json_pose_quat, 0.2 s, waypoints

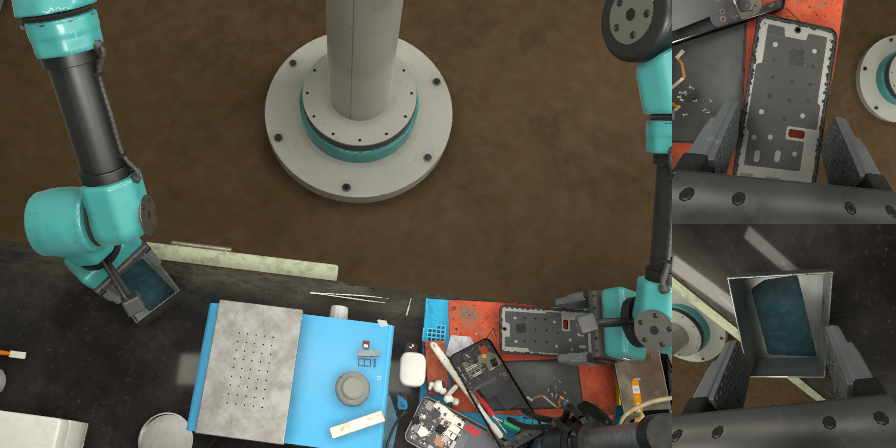R 695 -370 819, 9 16 -98, 73 -69 -4, 68. L 777 292 794, -3 -60 -80, -100 6 -1, 74. Camera 969 -54 1838, -33 -1 -94, 0 100 0
{"right": {"position": [0.695, -0.370, 0.819], "rotation": [0.054, -0.915, -0.393, -0.073], "gripper": 0.068}, "left": {"position": [0.777, 0.292, 0.794], "rotation": [0.227, 0.647, -0.693, 0.222], "gripper": 0.074}}

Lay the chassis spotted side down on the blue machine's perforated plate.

{"right": {"position": [0.695, -0.369, 0.837], "rotation": [0.058, -0.915, -0.392, -0.075], "gripper": 0.090}, "left": {"position": [0.774, 0.292, 0.813], "rotation": [0.233, 0.647, -0.691, 0.222], "gripper": 0.064}}
